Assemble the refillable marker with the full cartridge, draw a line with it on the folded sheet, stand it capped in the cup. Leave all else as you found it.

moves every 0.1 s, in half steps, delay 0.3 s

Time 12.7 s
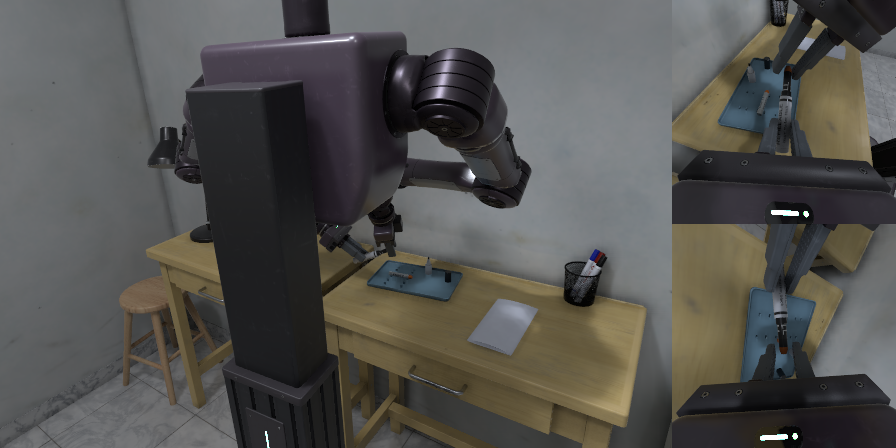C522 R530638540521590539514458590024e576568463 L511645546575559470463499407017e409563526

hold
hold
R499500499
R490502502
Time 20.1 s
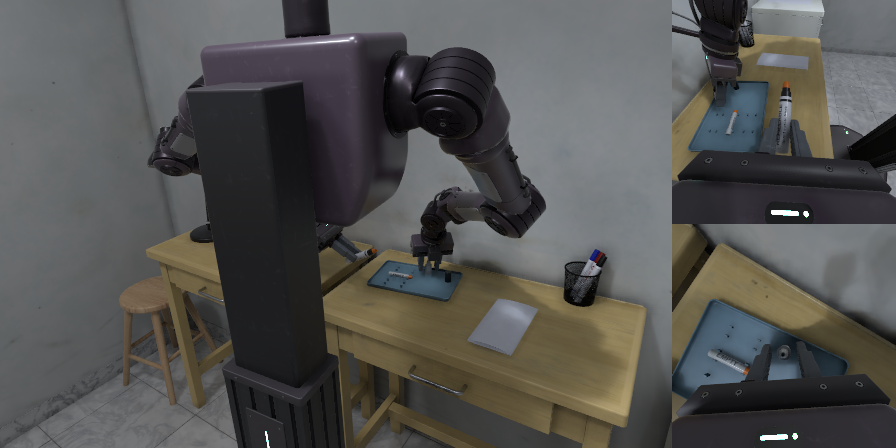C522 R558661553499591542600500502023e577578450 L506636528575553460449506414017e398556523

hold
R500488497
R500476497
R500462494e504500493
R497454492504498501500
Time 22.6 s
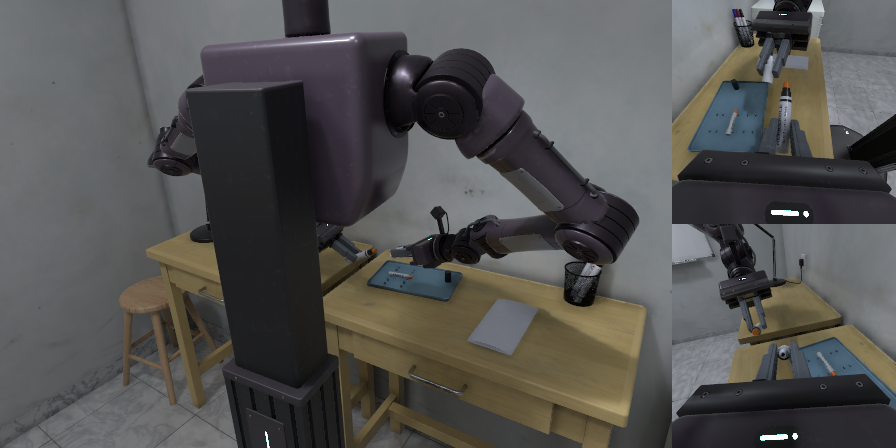C522 R529629521427527563566503575018e595572411 L506636528575553460449506414017e398556523

R474494499519480512500
R482500503513488506500
R492500501506494502500
hold
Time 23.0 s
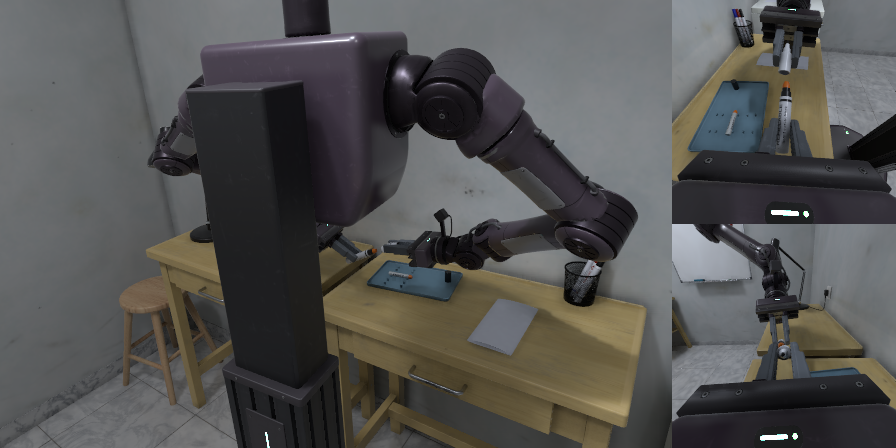C522 R523624517415508552552494585018e594574417 L506636527575553460449506414017e398556523

hold
hold
R497502500
R496504502
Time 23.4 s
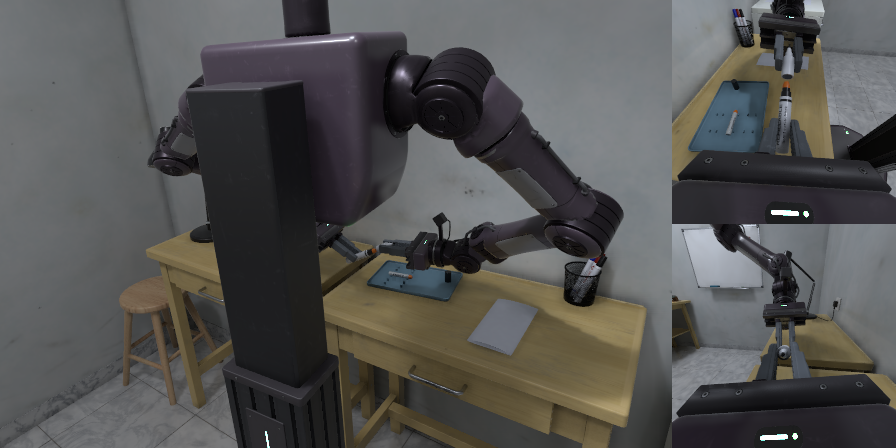C522 R521624518413505549548491587018e593574419 L506636528575553460449506414017e398556523

R490506505500500497500
R486508507
R482512508
R481512510e496502523
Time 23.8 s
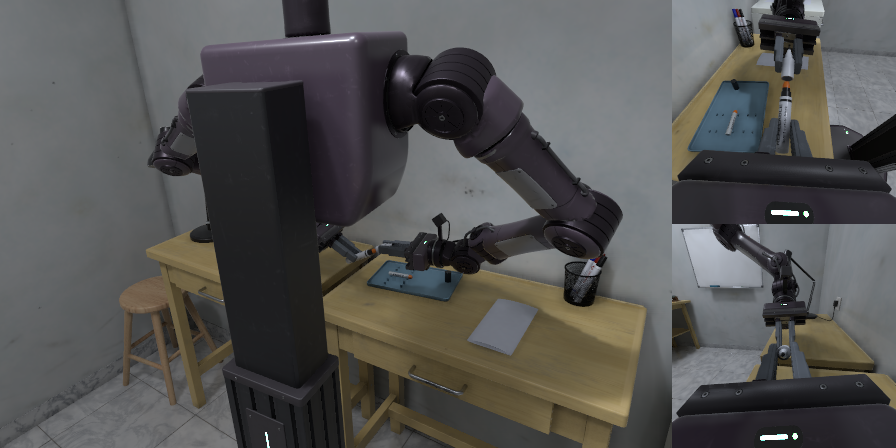C522 R521625518413505549548491587018e593575420 L506636528575553460449506414017e398556523

R485508508
R492504503500500500510
hold
L502498494500502500500
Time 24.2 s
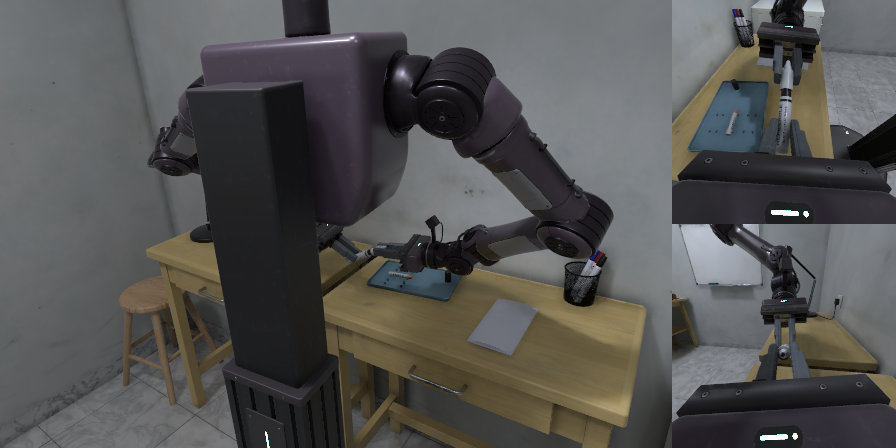C522 R517627521413506549548491587018e591576424 L506636528575553460449506414017e398556523

hold
R499500499
hold
R500498497501500499500 L499498499
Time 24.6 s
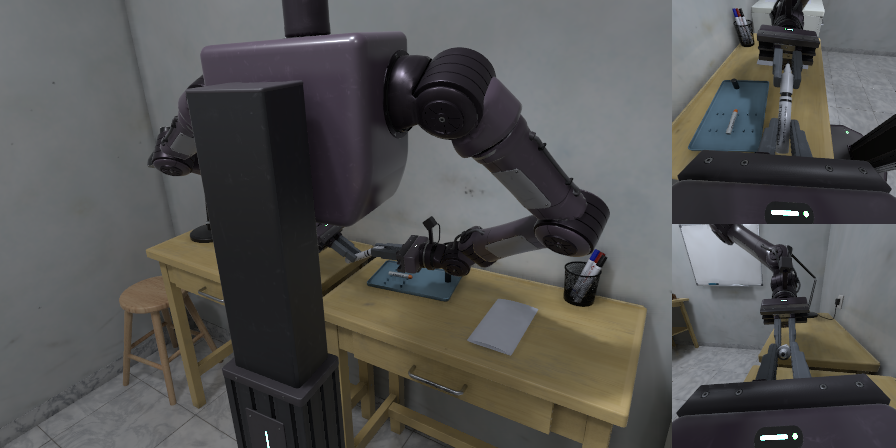C522 R516628521413506549548491587028e591576424 L506636527574553459449506414017e399556523

R500498497504500490500
R500500497506498481500
R500502497508496473500
R503502497509494465500e529466515
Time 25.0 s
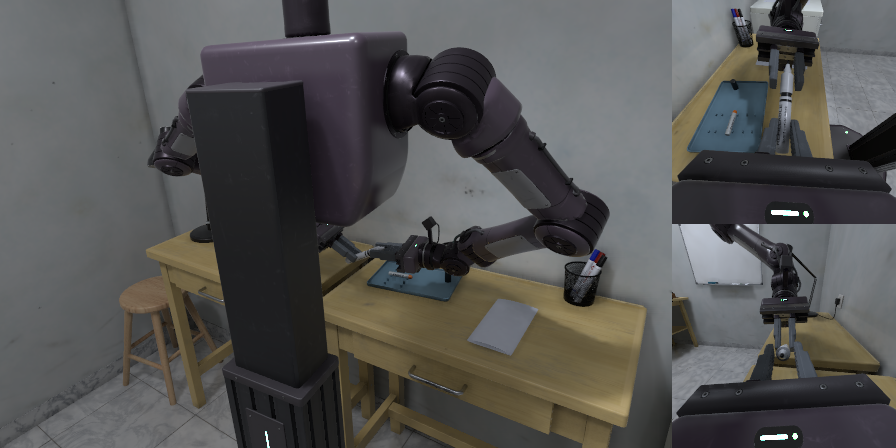C522 R516628521413508549548488587028e592575424 L506636528574553459449506414017e399556523

R501500496511494464500
R501500499511496464500
R500502497511496464500
R503500497511494464500e519474514
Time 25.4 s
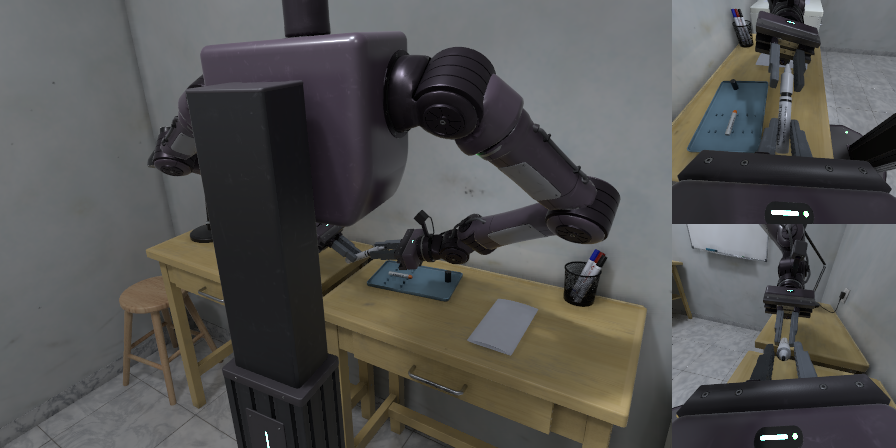C522 R516628521415525547540472587028e597569426 L506636528574553459449506414017e399556523

R503500497508496470500e520470520
R501500499507498477500e515470522
R501500499503498487500
hold
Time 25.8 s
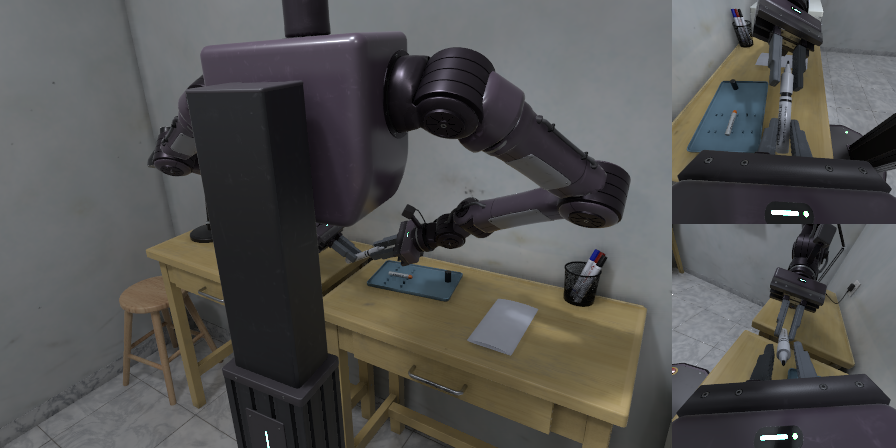C522 R516629521423543547527457586028e601564428 L506636527574553459449506414017e399556523

hold
R500498497500500500472
hold
hold
hold
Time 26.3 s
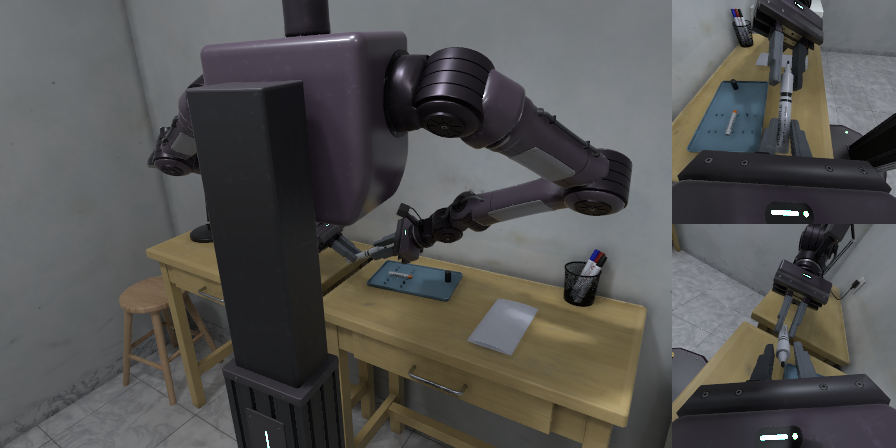C522 R516629521425547547524454585028e602561430 L506636527574553459449506414017e399556523

hold
hold
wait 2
R500498497467522522500
R499498499433542542500
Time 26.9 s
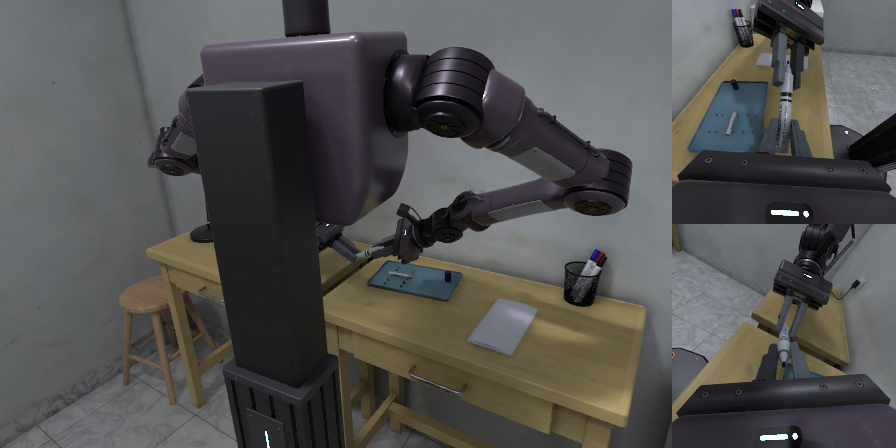C522 R516629521425547546524454585018e602561430 L506636528574553459449506414017e399556523

R499500499422550549500
R500498500422550549500
R501498499421550550500
R501498499419550549500
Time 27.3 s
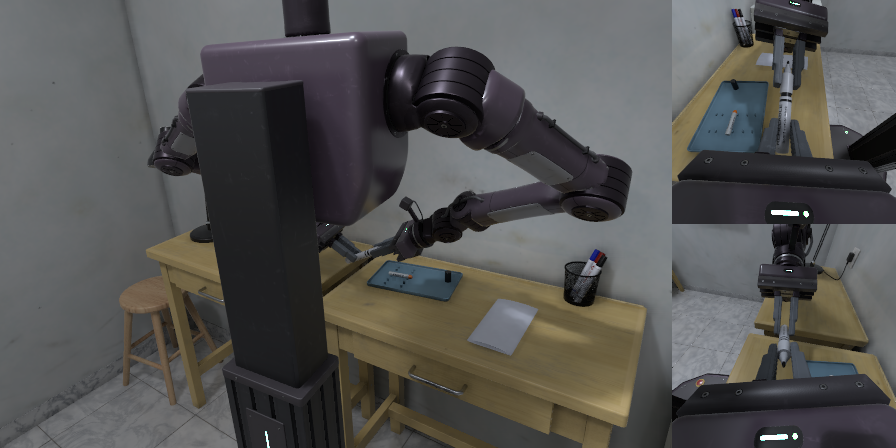C522 R516629521425547546552499585018e601564427 L506636528574553459449506414017e399556523

R499500499421550547500
R499500499422550549500
R501500499421552550500
R501500499419552549500
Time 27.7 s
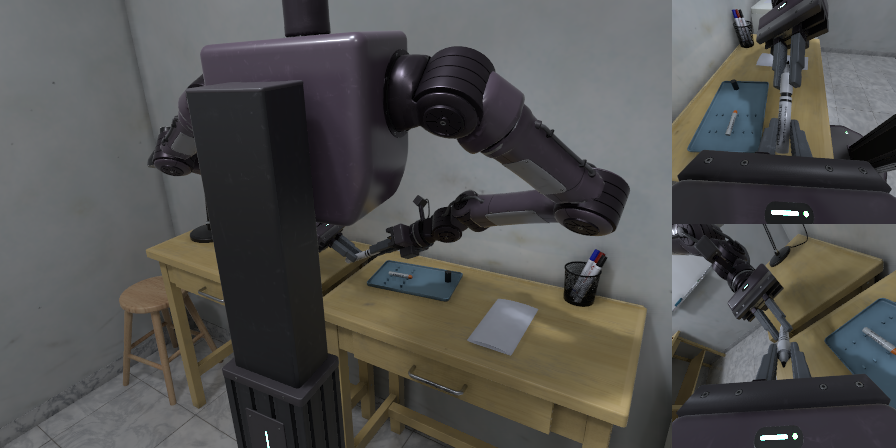C522 R516629521425547546565563542018e598569424 L506636528575553459449506414017e399556523

R500500500419550549500
R500500500419550549500
R500500500421550547500
R499500499421550547500
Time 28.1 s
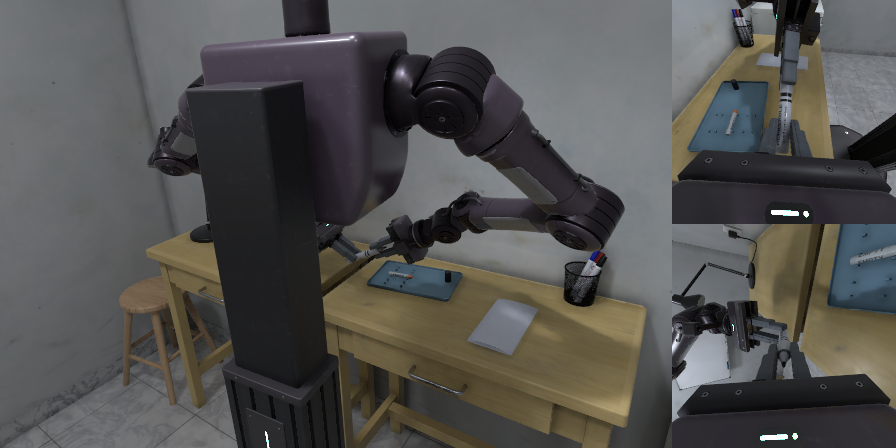C522 R516629521425546546537588472018e593574421 L506636528575553460449506414017e399556523

R500500497419550549500
R500500497419550549500
R500500500419550549500
R500500500419550549500
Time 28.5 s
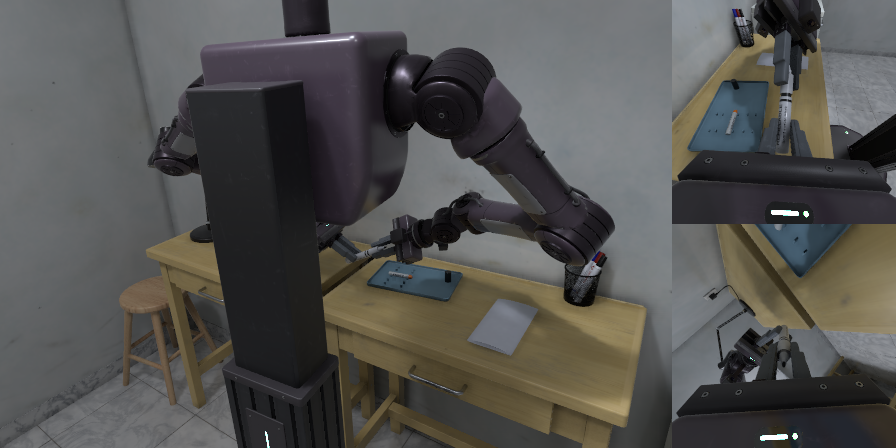C522 R516629521425547547487558420018e589578418 L506636528575553460449506414017e399556523

R499500499419550549500
R499500499419550549500
R499500499422550549500
R499500499422550549500
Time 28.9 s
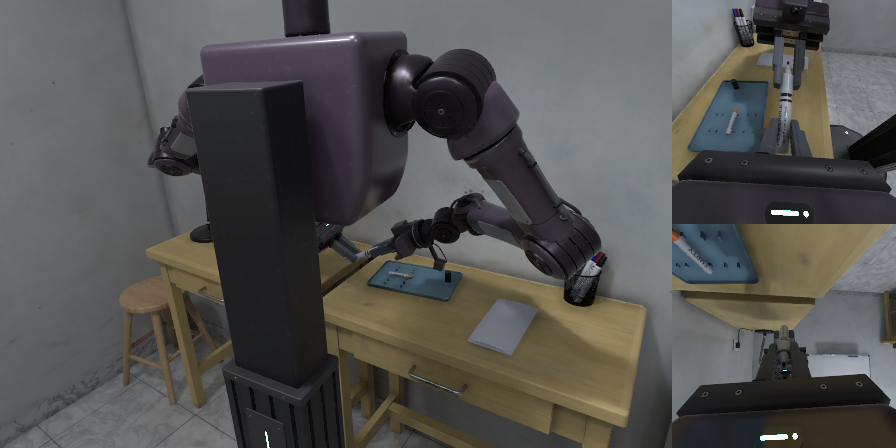C522 R516629521425547547444492418018e583583417 L506636528574553460449506414017e399556523

R499500499419550549500
R499500499419548549500
R499500499421550550500
R499500499421550550500
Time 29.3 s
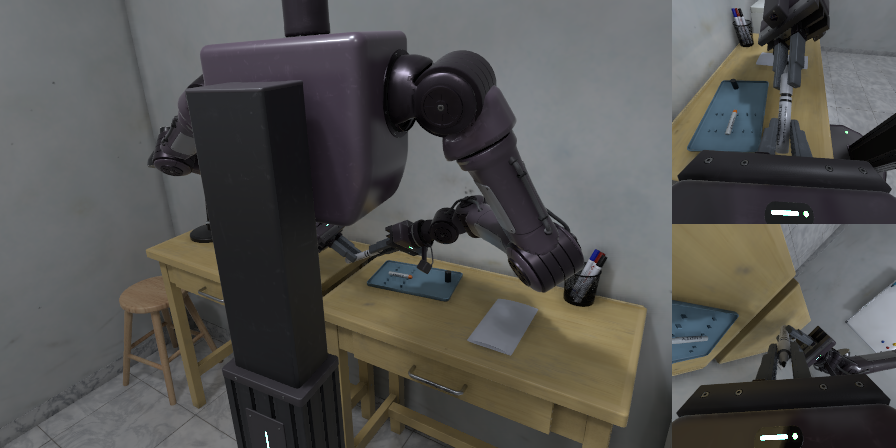C522 R516629521425547547436431467018e576587415 L506636528574553460449506414017e399556523

R499500499421550550500
R499500499419550549500
R499500499419550549500
R499500499421550550500
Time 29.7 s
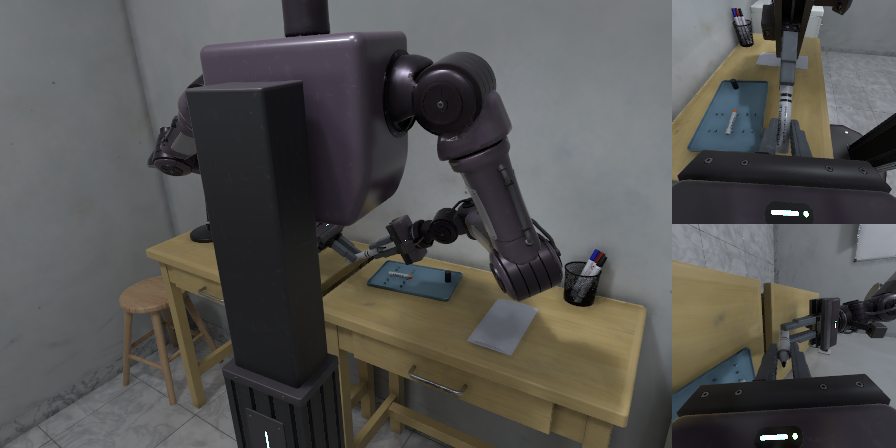C522 R516629521425547547468413536018e568590415 L505636528574553460449506414017e399556523

R499500499421550550500
R499500499426546547500
R499500499454528528500
hold
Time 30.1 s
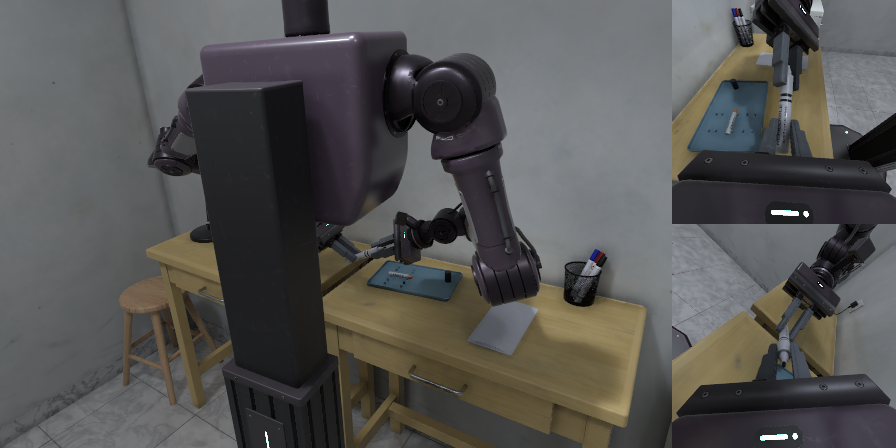C522 R516629521425547546520449584018e561593416 L505636528574553459449506414017e399556523

R500498500
hold
R499498499500500500510
hold
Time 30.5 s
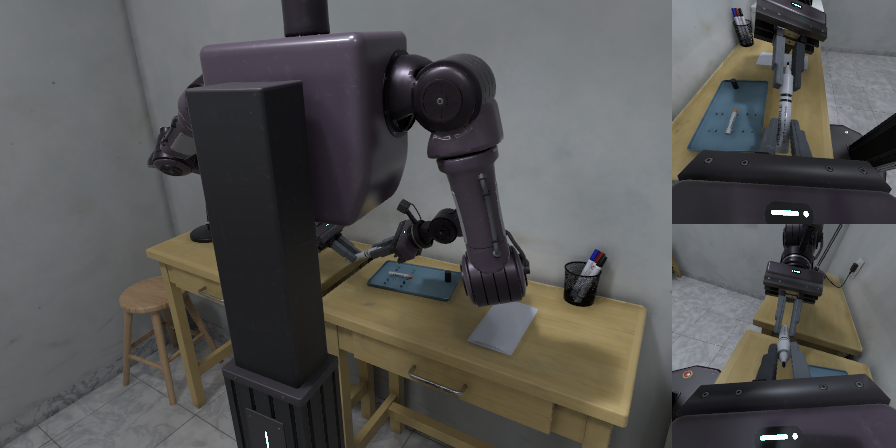C522 R516629521425547546536471589018e558594416 L505636528574553460449506414017e399556523

R499500499
R499500499501500499500
R501498499507496495500
R500498497534480480500
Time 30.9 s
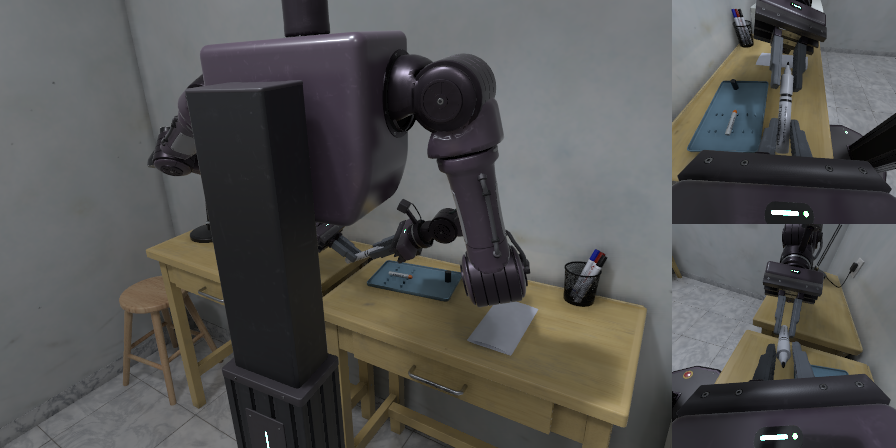C522 R515629521425547546536471589028e558594416 L506636527574553459449506414017e399556523

R501498499564460461500
R503498497578452451500
R503498497581450451500
R500498497581450451500
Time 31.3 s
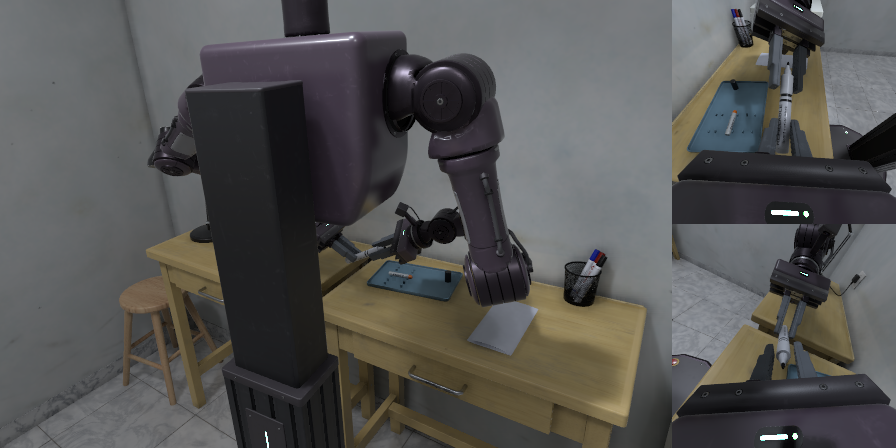C522 R515629522425547546516445582028e561593416 L506636527574553459449506414017e399556523

R500498497581450451500
R500498497579450450500
R501498499579450450500
R500498497581450451500
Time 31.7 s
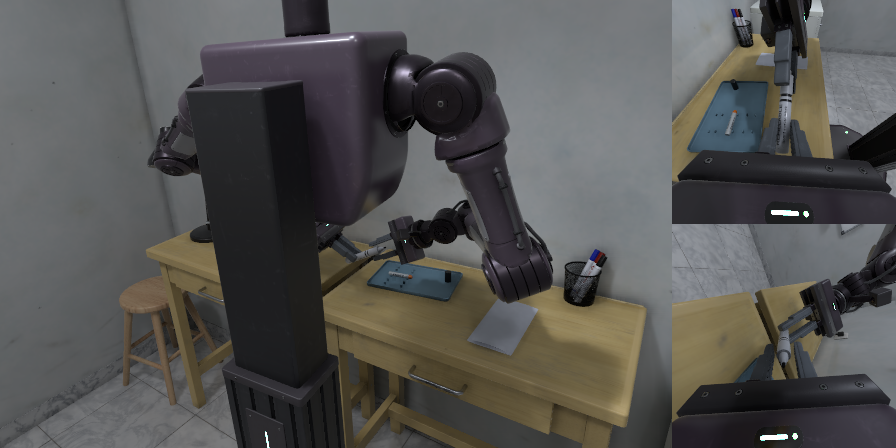C522 R515629522425547546465412532028e569590415 L506636528574553459449506414017e399556523

R500498497581450451500
R500498497581450451500
R501500496581450451500
R503500497581452451500
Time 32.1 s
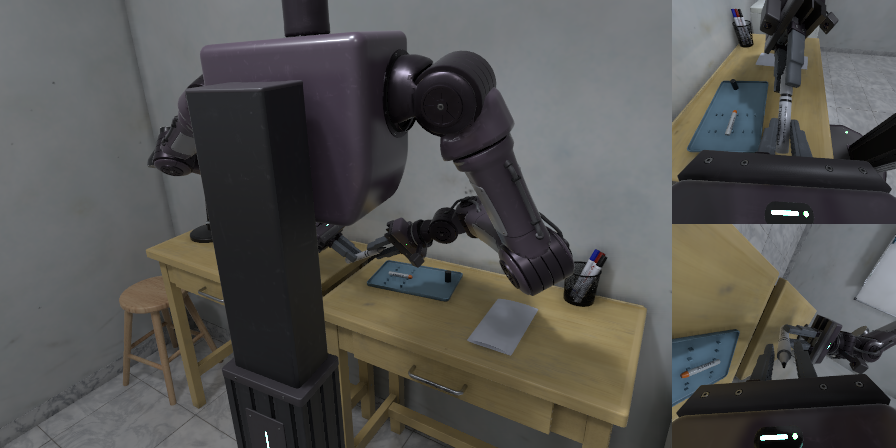C522 R515629522425547546435434462028e576587416 L506636528574553459449506414017e399556523

R501498499579452450500
R500498497580450448500
R500498497582450450500
R500498497581450451500
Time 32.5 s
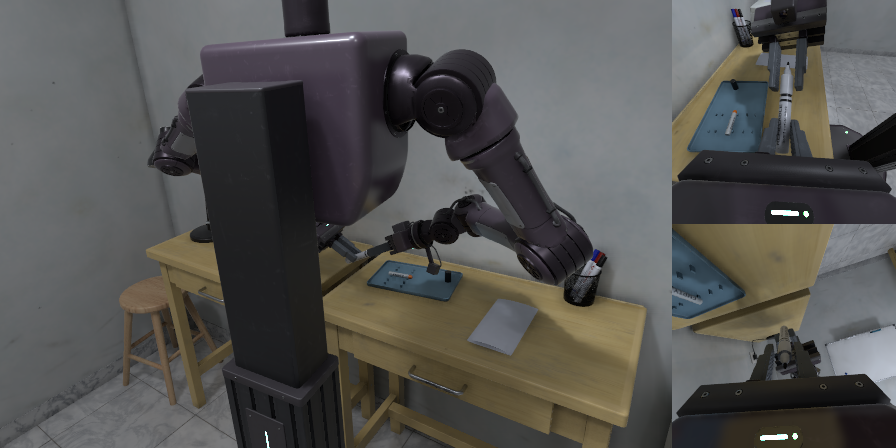C522 R515629522425547547446497416028e583583417 L506636527574553459449506414017e399556523

R501500499579450450500
R501500499579450450500
R500498497581450451500
R500498497581450451500
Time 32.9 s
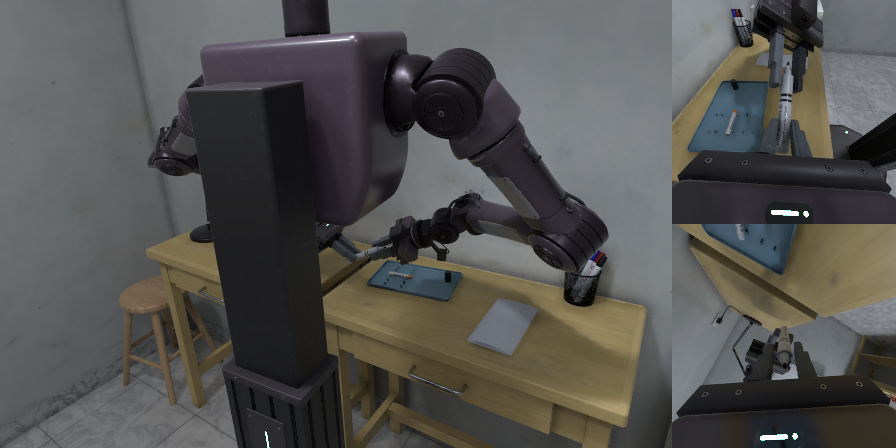C522 R515629522425547547491562422028e589578419 L506636527574553459449506414017e399556523

R500498497579450450500
R500498497579450450500
R500498497581450451500
R501498499579450453500
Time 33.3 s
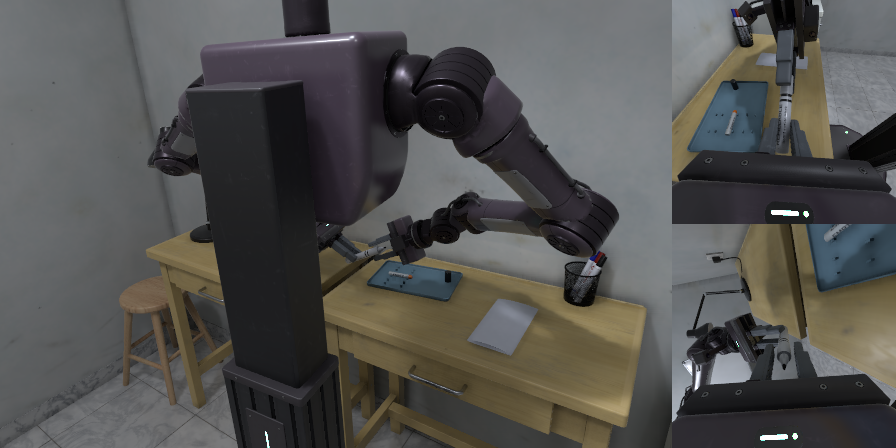C522 R515629522425547546542588477028e594573422 L506636527574553459449506414017e399556523

R501498499581450451500
R500500497581450451500
R500500497581450451500
R500498497579450450500
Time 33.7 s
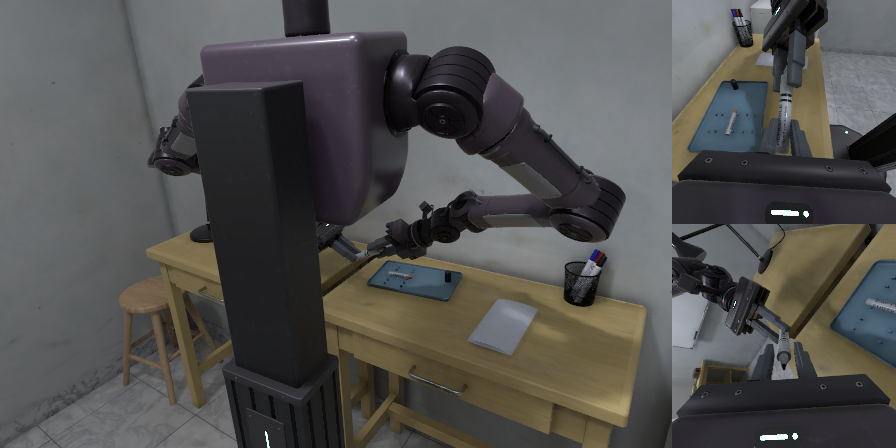C522 R516629522425547546566559547028e597569425 L506636528574553459449506414017e399556523

R500498497579450450500
R500500497581450451500
R500500497575454454500
R500498497546472472500
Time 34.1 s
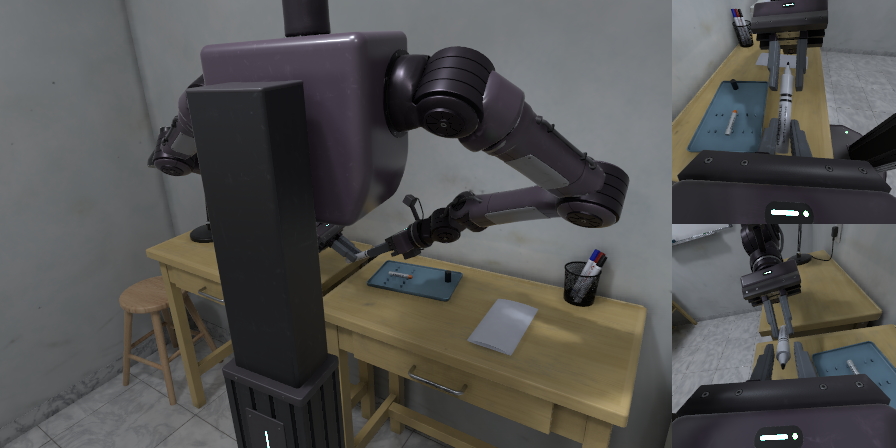C522 R515629522425547546549493587028e600564428 L506636527574553459449506414017e399556523

hold
hold
R501498499500500500472
hold
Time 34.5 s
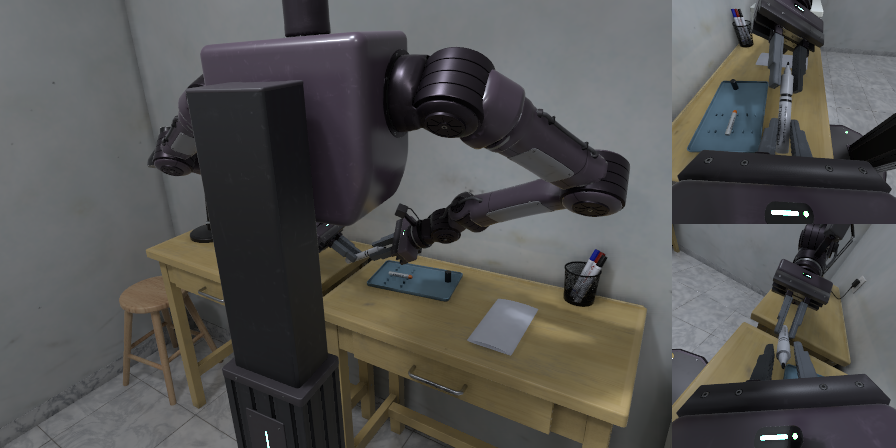C522 R515629521425547547524454585028e602562430 L506636528574553459449506414017e399556523

hold
hold
hold
hold
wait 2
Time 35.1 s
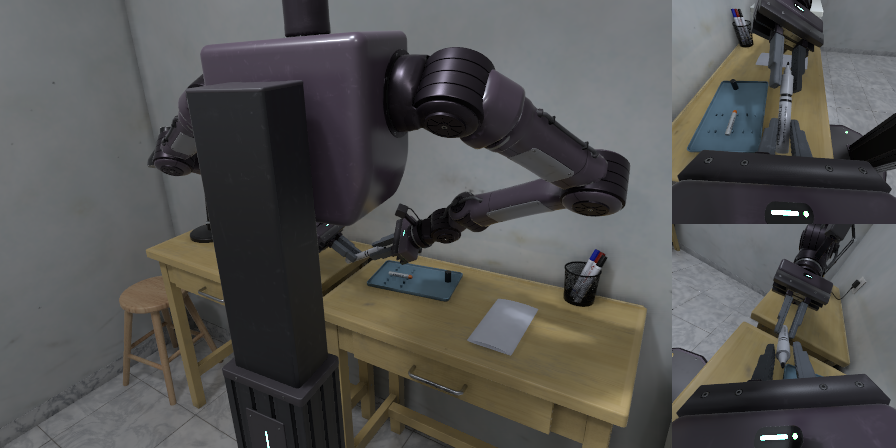C522 R516629521425547547524454585018e602562430 L506636528574553459449506414017e399556523

R499498499466520520500
R499498499433542542500
R500500497422550549500
R500500497421550550500
R501498499421550550500
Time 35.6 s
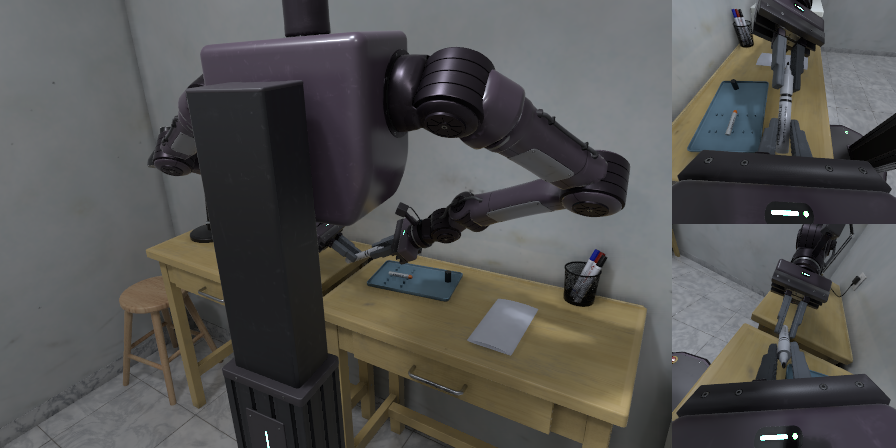C522 R516629522425547546537473589018e601564429 L506636528575553459449506414017e399556523

R500498500419550549500
R500498500419550549500
R499500499422550549500
R500500497422552549500
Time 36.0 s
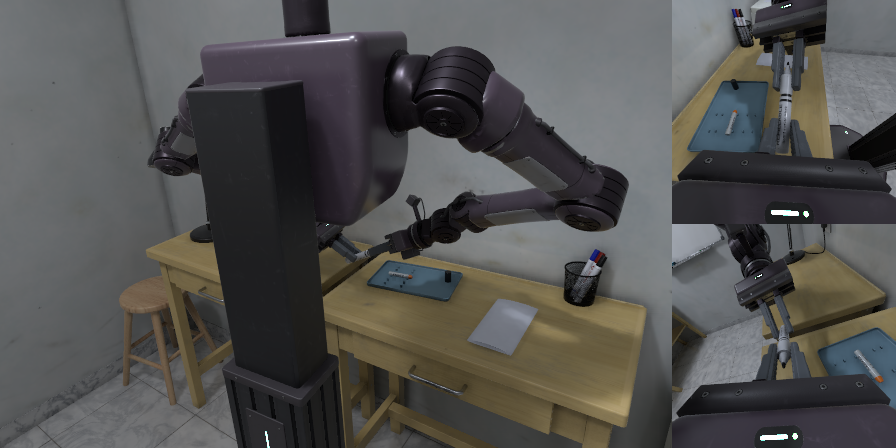C522 R515629521425547546565542563018e598568426 L506636528575553459449506414017e399556523

R501498499419552549500
R501498499419550549500
R500500500419550549500
R500500500419550549500
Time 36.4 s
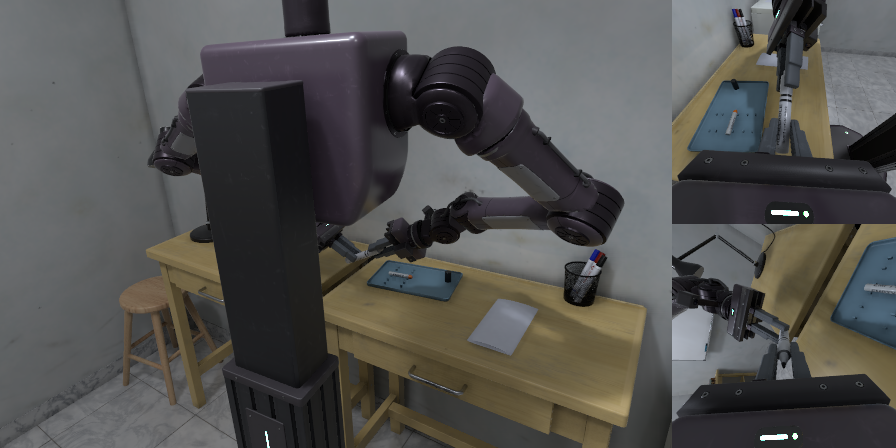C522 R515629521425547547552585499018e594573422 L506636528574553459449506414017e399556523

R500500500421550547500
R501500499421550547500
R501500499419550549500
R501500499419550549500
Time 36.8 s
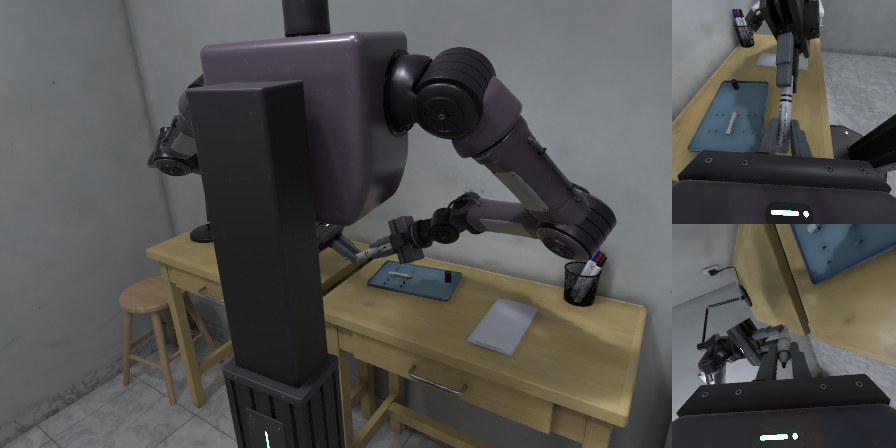C522 R515629522425547546507575435018e589578420 L506636528575553460449506414017e399556523

R500500497419550549500
R500500497419550549500
R500500497419550549500
R501500499422550549500
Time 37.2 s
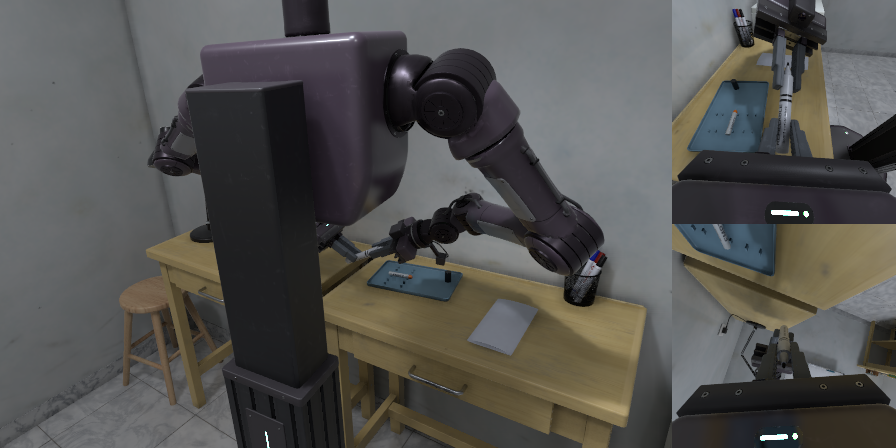C522 R515629522425547546457519412018e584582417 L506636528575553460449506414017e399556523

R501500499421550550500
R501500499419550549500
R499500499419548549500
R499500499421550550500
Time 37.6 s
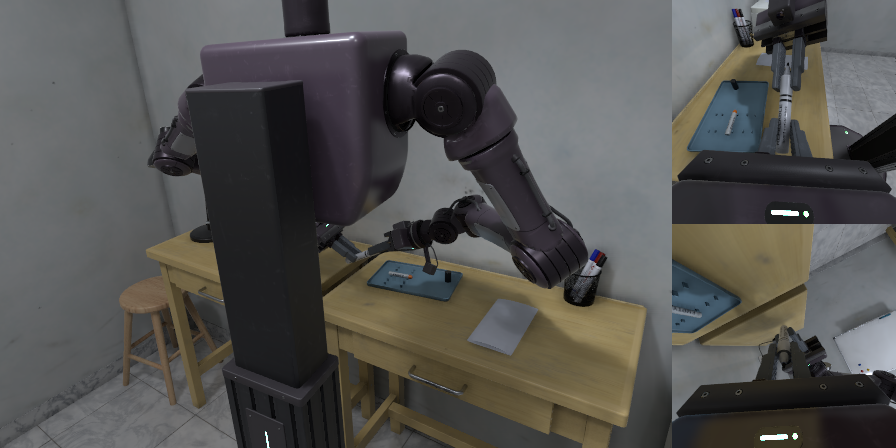C522 R515629522425547547434451444018e577586416 L506636527574553459449506414017e399556523

R500500497421550550500
R500498497421550550500
R500498497419550549500
R500498497421548550500
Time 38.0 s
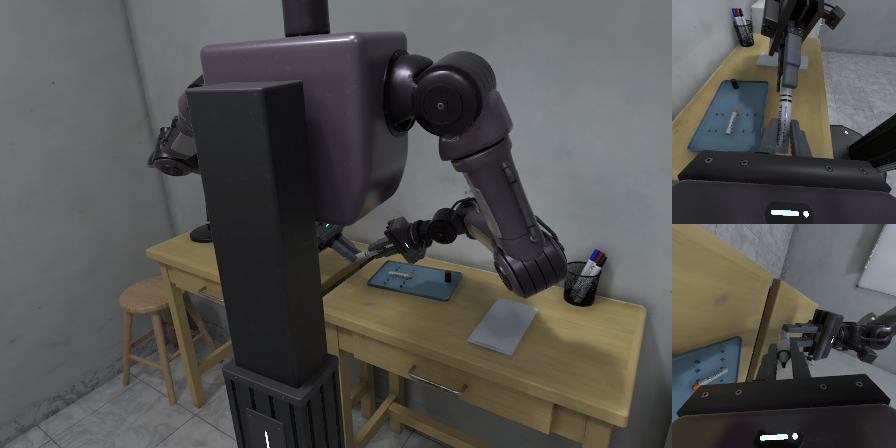C522 R515630522425547547452413511018e569590415 L506636528574553459449506414017e399556523

R500500497421550550500
R500500497421550550500
R500498500426546547510
R501498499454528528500
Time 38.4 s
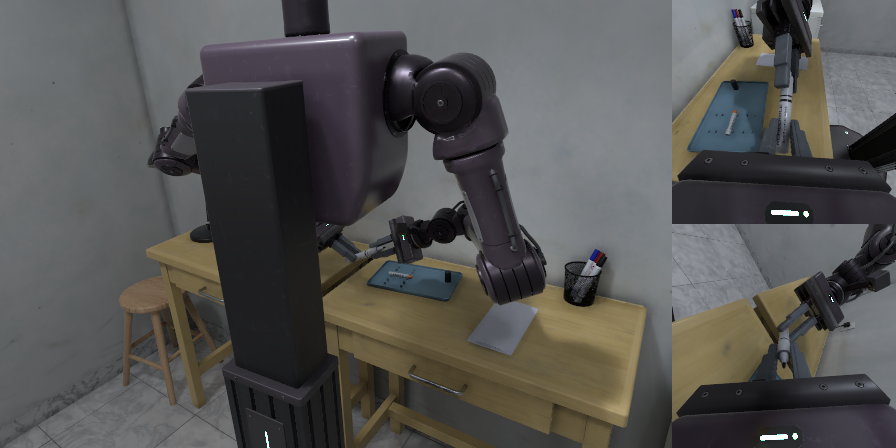C522 R515630522425547547500430571018e562593416 L506636527574553459449506414017e399556523

R501498499484510509500
hold
hold
hold
